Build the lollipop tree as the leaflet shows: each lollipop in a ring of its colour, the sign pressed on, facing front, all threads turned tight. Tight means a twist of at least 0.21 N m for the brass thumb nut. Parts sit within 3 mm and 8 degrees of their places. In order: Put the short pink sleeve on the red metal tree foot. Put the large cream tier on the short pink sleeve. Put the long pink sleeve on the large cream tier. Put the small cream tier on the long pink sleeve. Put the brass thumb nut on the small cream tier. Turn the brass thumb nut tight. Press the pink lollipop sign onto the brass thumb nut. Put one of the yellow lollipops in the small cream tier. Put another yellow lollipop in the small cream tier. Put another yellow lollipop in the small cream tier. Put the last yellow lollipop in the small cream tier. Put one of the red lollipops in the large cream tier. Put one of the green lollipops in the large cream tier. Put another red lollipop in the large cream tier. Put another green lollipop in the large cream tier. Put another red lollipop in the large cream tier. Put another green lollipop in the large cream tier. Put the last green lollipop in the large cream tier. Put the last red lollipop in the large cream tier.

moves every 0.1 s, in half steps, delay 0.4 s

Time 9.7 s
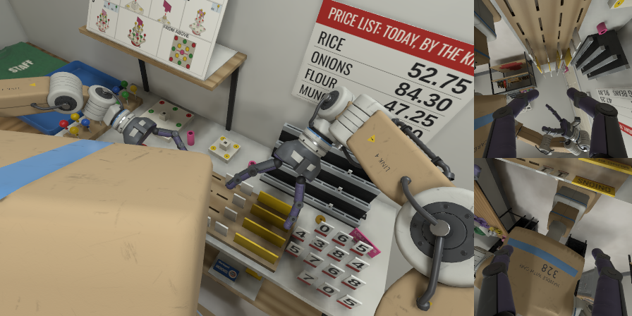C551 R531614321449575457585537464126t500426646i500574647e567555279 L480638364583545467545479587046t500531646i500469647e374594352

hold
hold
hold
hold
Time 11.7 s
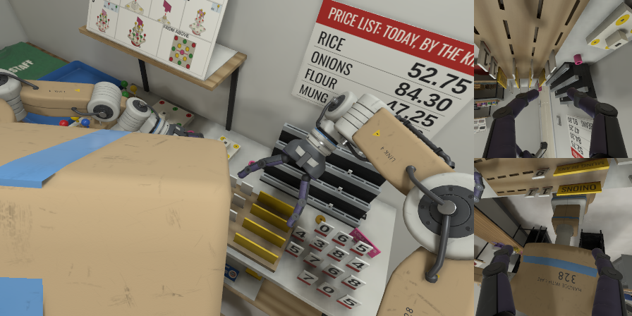C551 R535620327444574463570518431126t500426646i500574647e574558284 L501652377581559495512492599046t500531646i500469647e391596362

R512516503485532491500 L567540531493468519500
R511518505485534489500 L569542532493466519500
R511518505485532489500 L564538528494468517500
R511516505485532489500 L557536524495472515500
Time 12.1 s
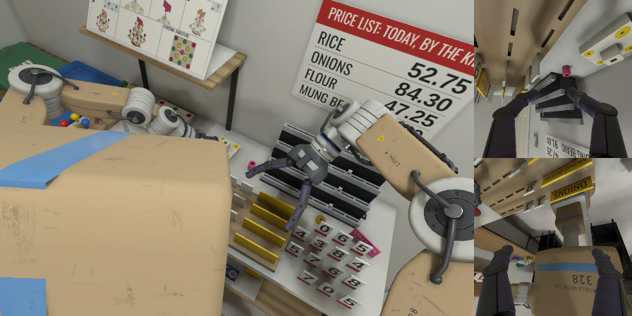C551 R538624329442575468554505416126t500426646i500574647e576560284 L515661385573568509490497599046t500531646i500469647e409596368

R511516505485532489500 L544528518495478511500
R512516503484534488500 L533522513497482507500
R509516504484534488500 L518514508500490504500
R509516504485532489500 L509510504501494503500
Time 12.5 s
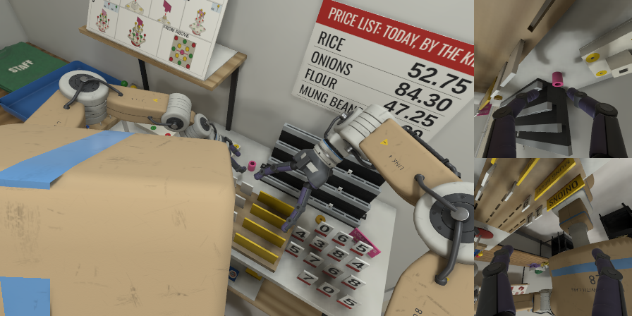C551 R540628331441576473532491406126t500426646i500574647e579562284 L528670391560577520469500595046t500531646i500469647e431597369

R507516503485532489500 L504504502
R507514503486528491500
R505512503490522493500
R504508502494516495500 L499498497
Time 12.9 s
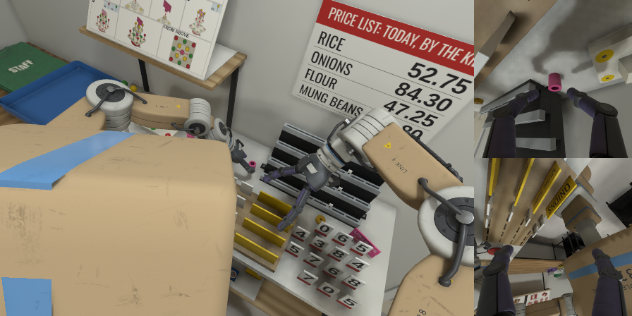C551 R543632333441578478507478403126t500426646i500574647e581564284 L534675395554581524459500591046t500531646i500469647e444600366

R503504499495510496500
R501500498497506496500
hold
hold
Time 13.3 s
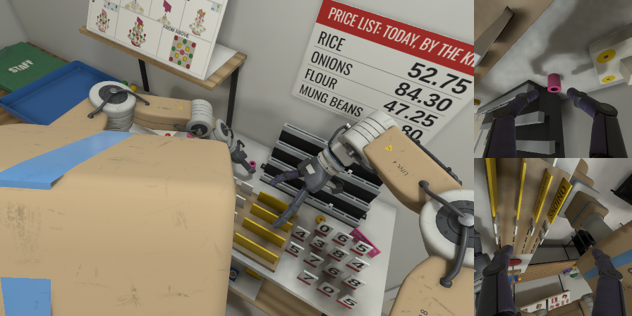C551 R544635334442579482488470405126t500426646i500574647e582566284 L535676395554581525458500591046t500531646i500469647e446600366

hold
L499496497
hold
R497498496 L496496498
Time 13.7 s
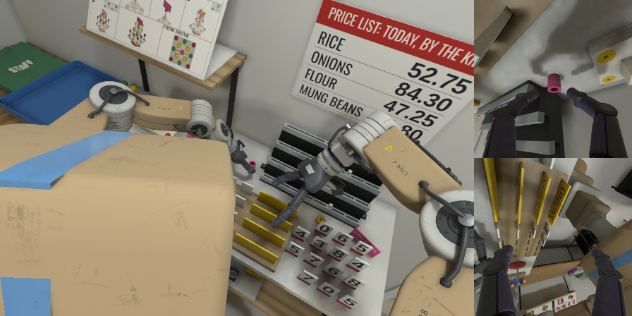C551 R545636334443580483484469406126t500426646i500574647e583566284 L535676395554581525458500591046t500531646i500469647e446601366

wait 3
L507512503t500495500i500506500
L515528509499500502500
L518532508t500495500i500506500
L515524507t500495500i500506500
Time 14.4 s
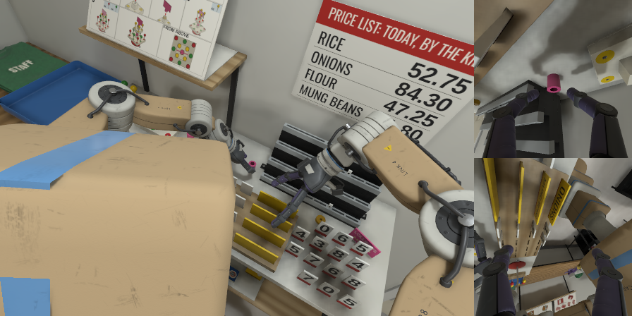C551 R544636334443580483484469406126t500426646i500574647e582566284 L535676395554581525458500591046t500531646i500469647e446600366

L507514503t500495500i500506500
L504508502t500495500i500506500
R497498496 Lt500495500i500506500
Lt500499500i500501500
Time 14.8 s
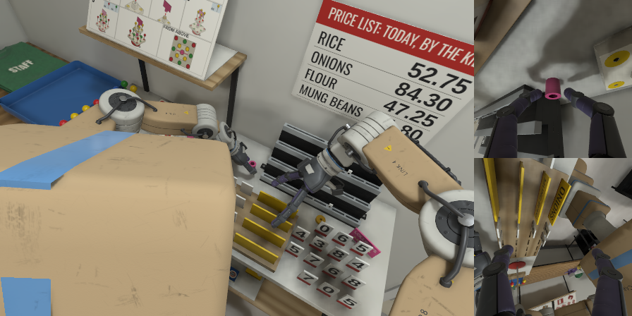C551 R545636335443580483484469406126t500426646i500574647e582566284 L538681397553581524458500591034t500526646i500475647e450604364

Lt500494498i500510497
Lt500488495i500519492
Lt500483493i500525489
hold
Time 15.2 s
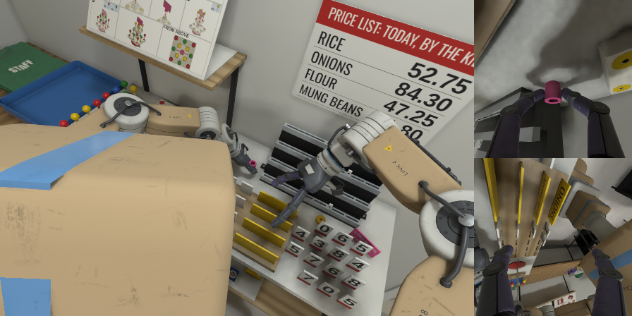C551 R544636334443580483484469406126t500426646i500574647e582566284 L539683398553581525458500591024t500521646i500480647e452605363

L497494496
L494482493501502498500t500484494
L491466487504506495500
L476446471504516495500e456462519
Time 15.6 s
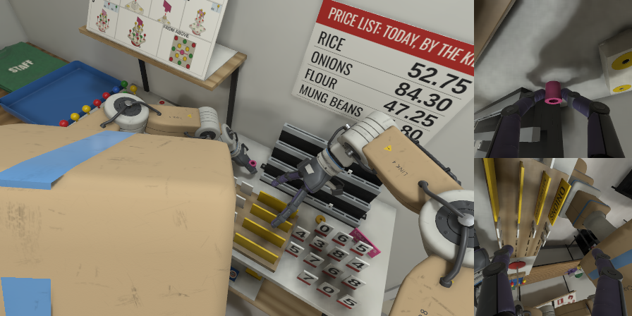C551 R544636335443580483484469406126t500426646i500574647e582567284 L539683398553581525458500591021t500520646i500482646e452605363

L462430458502524496500t500487495i500520492e437450521
L454418452501530498500t500488496i500518493
L451412449500532500500t500486495i500521492
L452408447499534502500t500485494i500523490
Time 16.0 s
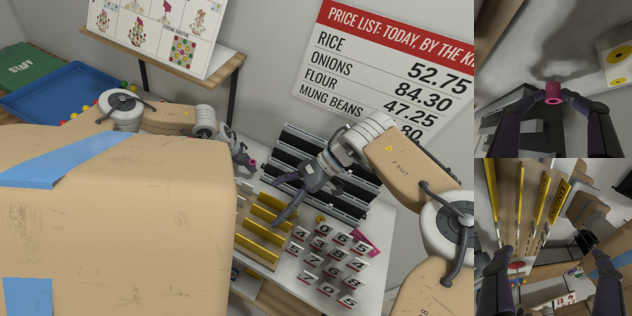C551 R545636335443580483484469406126t500426646i500574647e582566284 L538679396555580524461499592021t500519646i500482646e449604364

L454408448496534503500t500484494i500524490
L455410450496534503500
L455408450496534503500
L453408449496534503500
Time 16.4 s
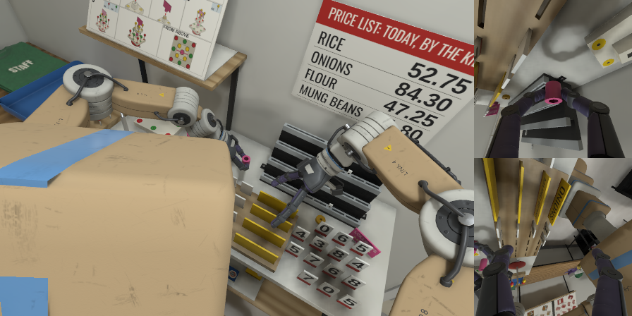C551 R544636335443580483484469406126t500426646i500574647e583566284 L529663386560579514480498598021t500519646i500482646e435593369

L456408448496534503500e467446485
L456408448498534504500
L456408448498534504500
L458414452496532505500
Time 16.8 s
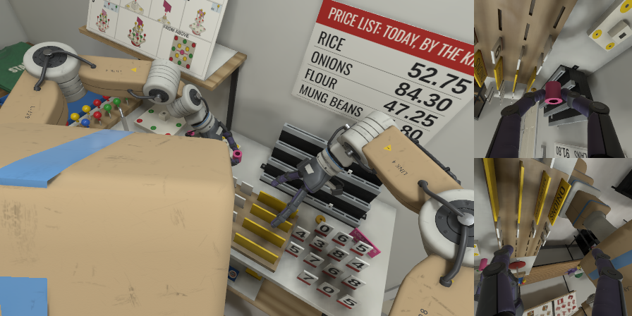C551 R544636335443580483484469406126t500426646i500574647e582566285 L519645376561580499503499600021t500519646i500482646e424582368

L461418455496530503500
L469434463498524504500
L478452472499518502500
L489470482499512502500
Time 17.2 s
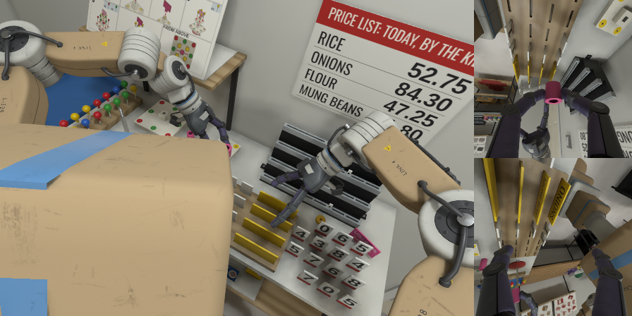C551 R544636335443580483484469406126t500426646i500574647e582566285 L510627366557580485526500597021t500519646i500482646e416572365

L492482488497508501500t500489496i500517494
L497490492t500493498i500510497
hold
Li500511496
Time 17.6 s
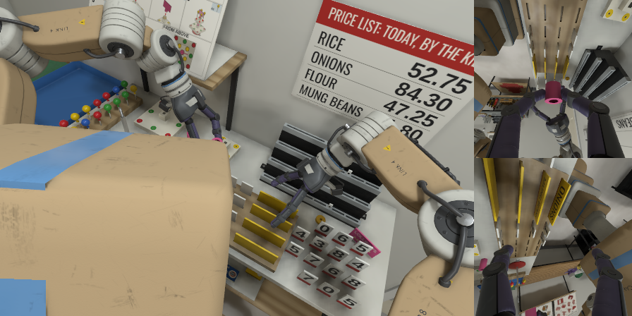C551 R544636334443580483484469406126t500426646i500574647e582567285 L504615360553581476540502592021t500519646i500482646e412565362

hold
hold
hold
hold
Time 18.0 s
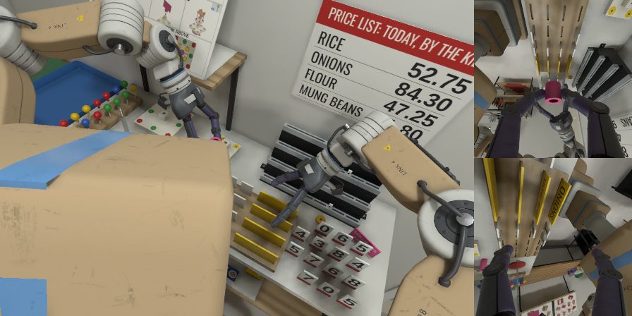C551 R544636335443580483484469406126t500426646i500574647e582567285 L503614359552581473542503591022t500520646i500481647e412564361

hold
L502498496
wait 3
B500503500
B500511500
B500523500
B500535499
B499546499
B499554499
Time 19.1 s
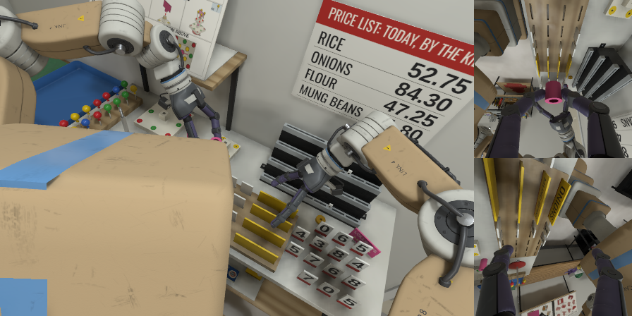C551 R544636335443580483484469406126t500426646i500574647e582567285 L503614359552581473542503591022t500520646i500481647e412564362

B499562499
B500565499
L499498497 B499568499
B499569499
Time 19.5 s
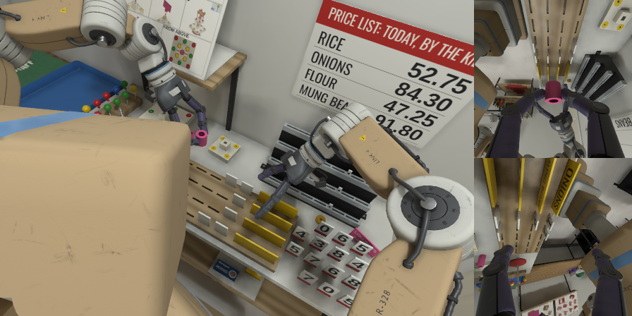C551 R533636341443580483484469406126t500426646i500574647e571567291 L492614366552581473542503591022t500520646i500481647e401564368

B499566499
B499560500
B499553500
B500544499
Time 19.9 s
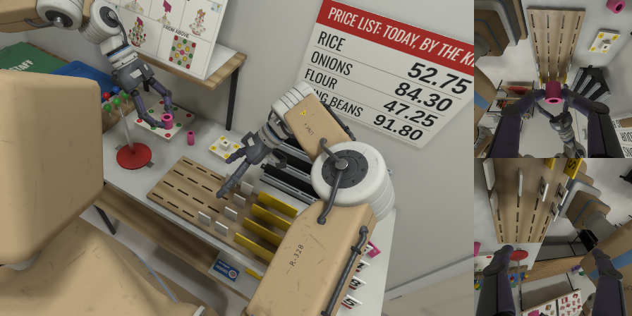C551 R510636353443580483484469406126t500426646i500574647e548567303 L469614378552581473543503590022t500520646i500481647e378564381

B500532499
B500520500
hold
hold
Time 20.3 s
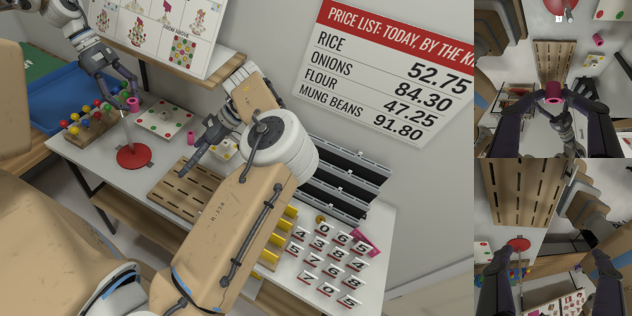C551 R487636365443580483483469407126t500426646i500574647e525567315 L446614390552581473543503590022t500520646i500481647e356564393

hold
hold
hold
L489512510
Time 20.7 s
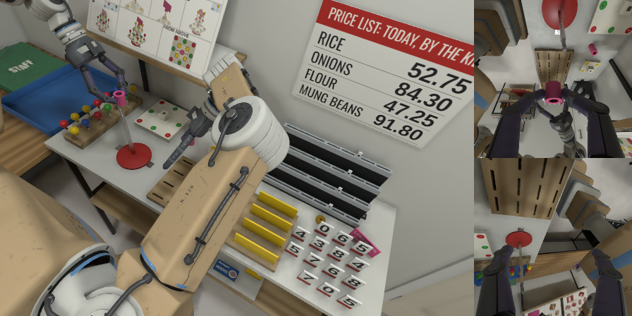C551 R479636370443580483483469407126t500426646i500574647e518566319 L438614395552581473543503590022t500520646i500481647e348564398

L484524521503500499500
L479534530
L477536531503500499500
L479530526503500499500
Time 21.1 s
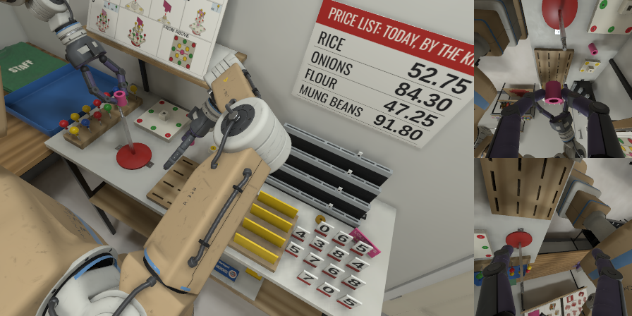C551 R480636370443580483483469407126t500426646i500574647e517566319 L439614395552581473543503590022t500520646i500481647e348564397

L485522517503498499500
L491514509
L496508505
L499500502502500501500
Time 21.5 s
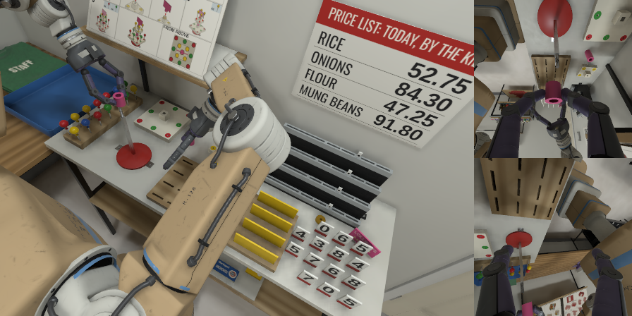C551 R480636370443580483483469407126t500426646i500574647e517567319 L435621400552581474543501590022t500520646i500481647e345568399

hold
hold
hold
hold
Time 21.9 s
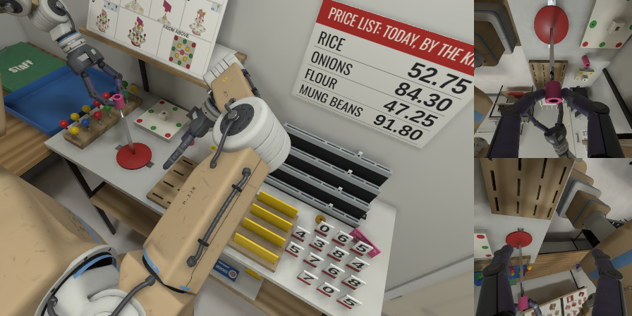C551 R480636370443580483483469407126t500426646i500574647e517566319 L433625404553581475542500591022t500520646i500481647e343570399

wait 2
L499508493501500498500
L500518491
L499524493
L500524496
R502498496 L499532497
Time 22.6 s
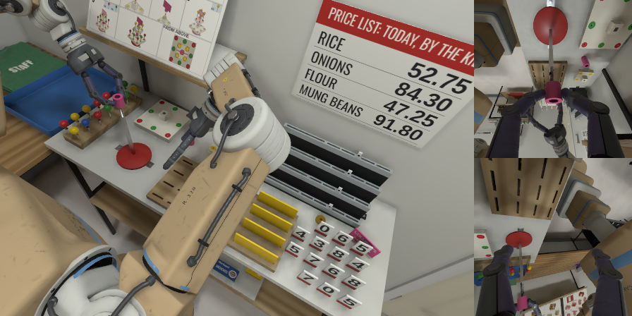C551 R480636370443580483483469407126t500426646i500574647e517567319 L433625404553581475542500591022t500520646i500481647e343570399

L500540496
L500544496
L501546498
L501556498
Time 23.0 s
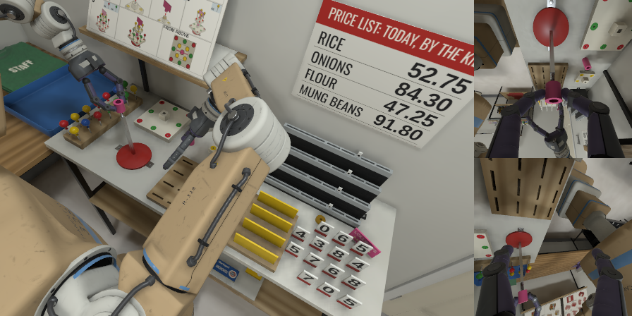C551 R480636370443580483483469407126t500426646i500574647e517567319 L433629403553581476542499591022t500520646i500481647e342573400

L502564496
L500570496500500500500e509534509
L500570496e507530508
L501570498
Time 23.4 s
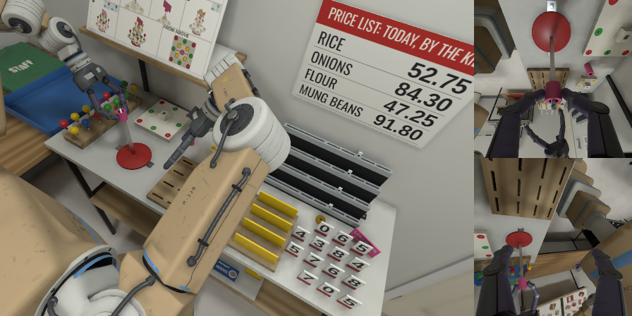C551 R480636370443580483483469407126t500426646i500574647e517567319 L432639404553581476542500591022t500520646i500481647e342578401

L501574498
L501572498t500490496i500513495
L500570496
L500558496t500489496i500514495
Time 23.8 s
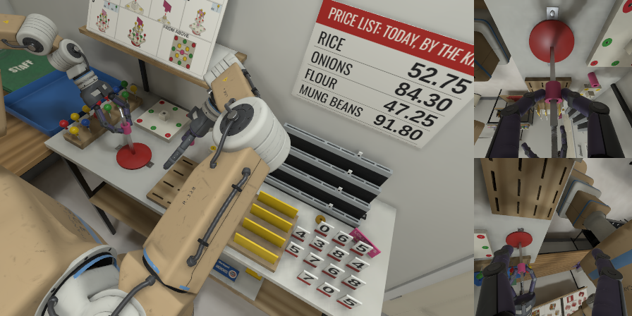C551 R480636370443580483483469407126t500426646i500574647e517567319 L433653403553581475543500590022t500520646i500481647e343584403

L499550497
L501536498
L501526498
L502516496
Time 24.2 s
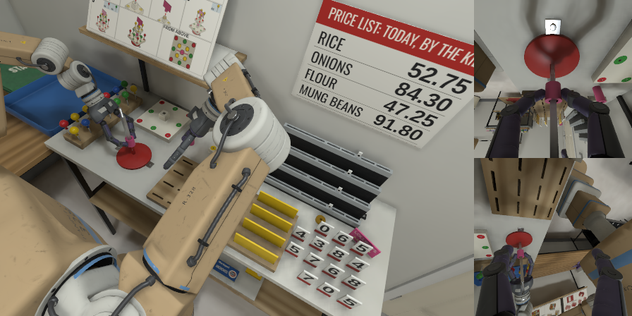C551 R480636370443580483483469407126t500426646i500574647e517567319 L433669404553581475543500590022t500520646i500481647e345593404

L500512496
hold
hold
Li500516494
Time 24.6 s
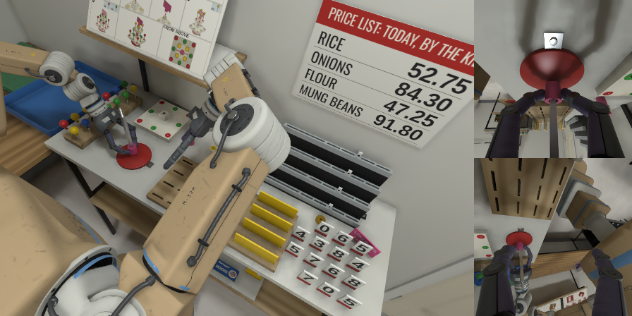C551 R480636370443580483483469407126t500426646i500574647e517567319 L433678404553581475543500590022t500519646i500481647e346598405

R500498496 L501498498t500488496i500517494
Lt500493498i500510497
Lt500498499i500503499
Lt500501500i500499500
Lt500503500i500497500
Lt500505500i500495500
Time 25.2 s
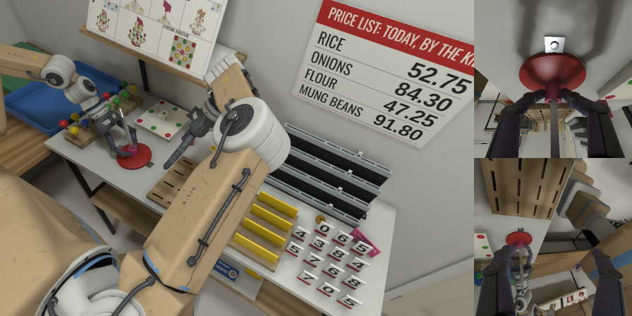C551 R480636370443580483483469407126t500426646i500574647e517567319 L433679403553581475542500591021t500519646i500481647e346599405

Lt500513500i500487500
Lt500510500i500489500
Li500493500
hold
hold
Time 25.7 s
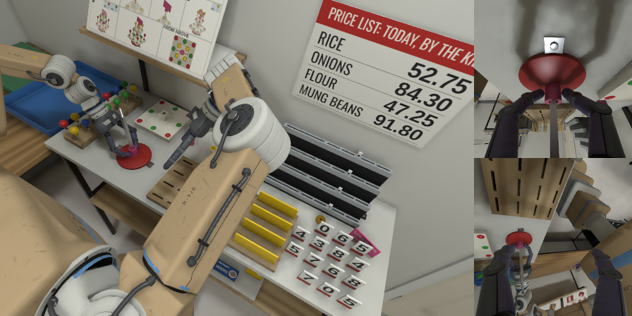C551 R480636370443580483483469407126t500426646i500574647e517567319 L433680404553581475542500591031t500524646i500477647e346599405

L498494499
L488480503
L479466508500498500500
L475464515500488500500
L479470521500478500500
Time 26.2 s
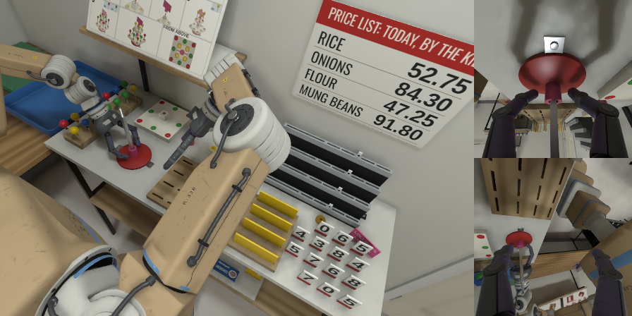C551 R480636370443580483483469407126t500426646i500574647e517567319 L433680403553581475542500591048t500533646i500468647e346599405

L485480528497470501500
L493484534497468501500
L501488536500466500500e494496499
L507490536500464500500e501496503
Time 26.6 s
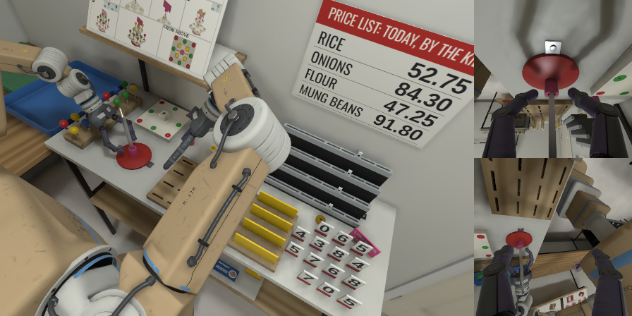C551 R480636370443580483483469407126t500426646i500574647e517567319 L429674406555581478537499593048t500533646i500468647e342596404

L513492535500464500500
L519492535500462500500
L524494533500462500500
L525494532500462500500
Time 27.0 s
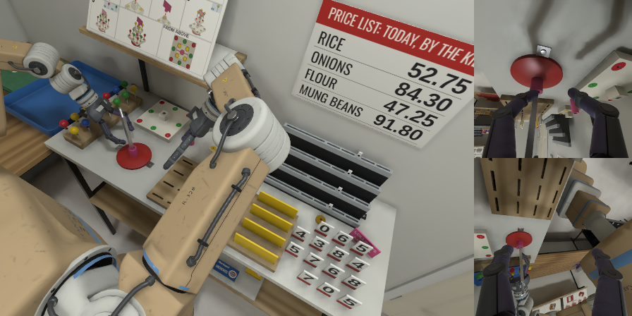C551 R480636370443580483483469407126t500426646i500574647e517567319 L428672414558581491515501599048t500533646i500468647e338595403

L527494532500460500500
L528494531501460503500
L529494529501460503500
L529492527500460500500
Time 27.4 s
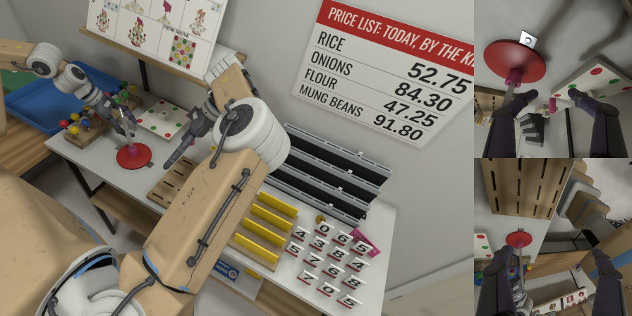C551 R480636370443580483483469407126t500426646i500574647e517567319 L432671422559581506488502599048t500533646i500468647e340596403

L529494529500460500500
L529494529502460501500
L531492528502460501500
L529494527502460501500e571490500
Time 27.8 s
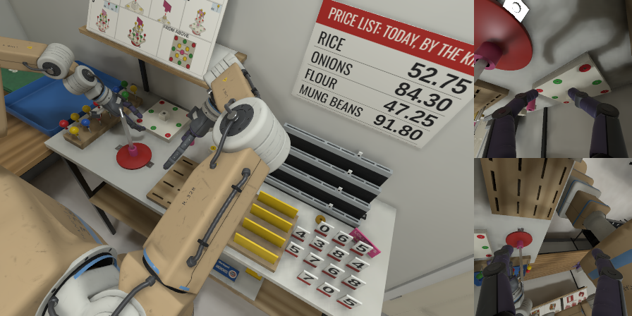C551 R480636370443580483483469407126t500426646i500574647e517567319 L437670429554582521461502592048t500533646i500468647e347596405

L529494527500460500500e572496496
L529494527502462501500e575496495
L526498521502466501500e567506494
L520498518502470501500
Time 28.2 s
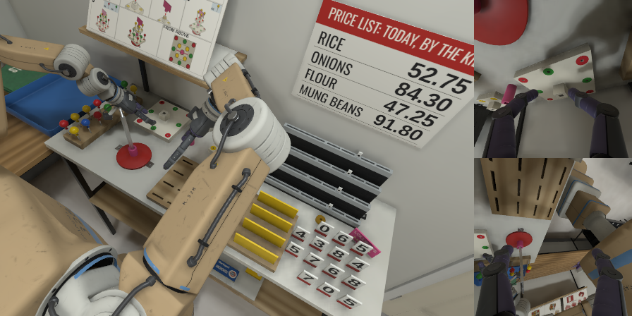C551 R480636370443580483483469407126t500426646i500574647e517567319 L443670436546582535437502578048t500533646i500468647e357596406

L515500511502476501500
L510506507503482499500
L506504505503488499500
L503504504
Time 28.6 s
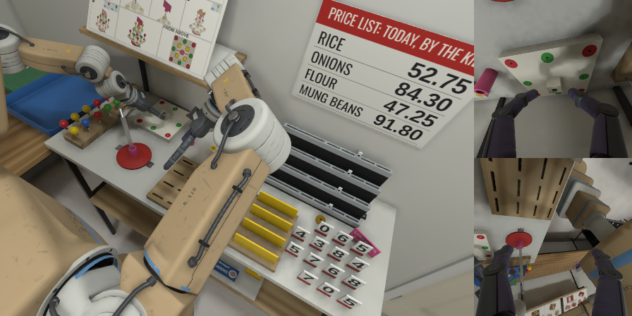C551 R480636370443580483483469407126t500426646i500574647e517567319 L449669442535582546420501559048t500533646i500468647e371595405

L500502500502498501500
hold
L499496497
hold
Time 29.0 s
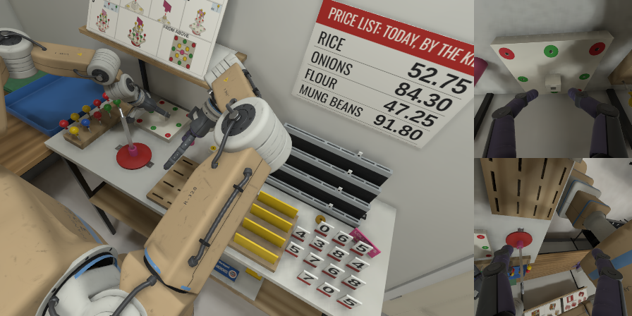C551 R480636370443580483483469407126t500426646i500574647e517566319 L451671444530581551413501549048t500533646i500468647e378597403

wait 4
L496496498
hold
hold
hold
L504512506500498500500t500495500i500506500
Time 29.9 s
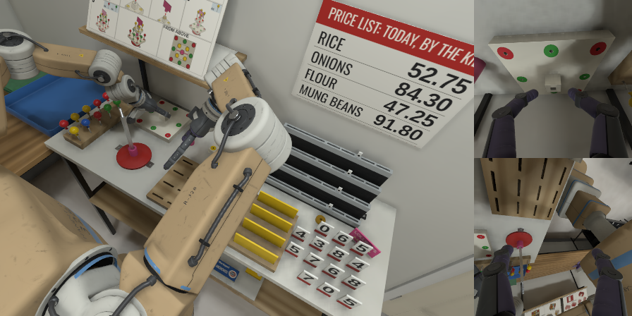C551 R480636370443580483483469407126t500426646i500574647e517566319 L451671445529581551413500549048t500533646i500468647e379597403

L509526513
L510528516t500495500
L506522511t500495500i500506500
L503514508t500495500i500506500
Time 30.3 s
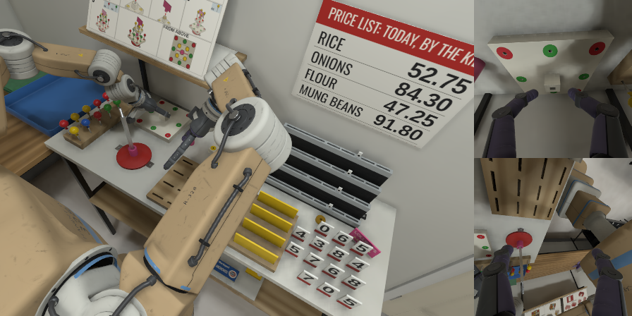C551 R480636370443580483483469407126t500426646i500574647e517566319 L450671445529581551413500549048t500533646i500468647e378597403

L504506502t500495500i500506500
L501500498t500495500i500506500
Lt500495500i500500499
Lt500495498i500509497
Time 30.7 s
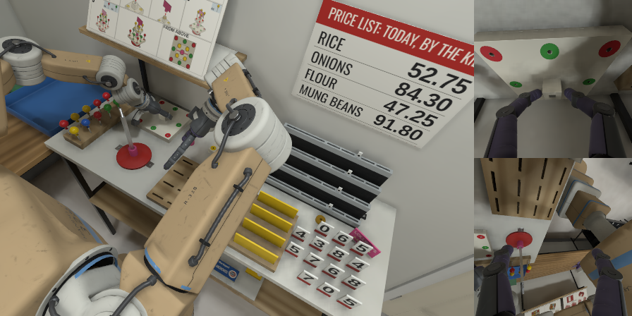C551 R480636370443580483483469407126t500426646i500574647e517566319 L452677448528581551412500548034t500526646i500475647e381600402

Lt500484494i500526489
L499498497t500475488i500540479
Lt500472486i500542476
L499494497t500471486
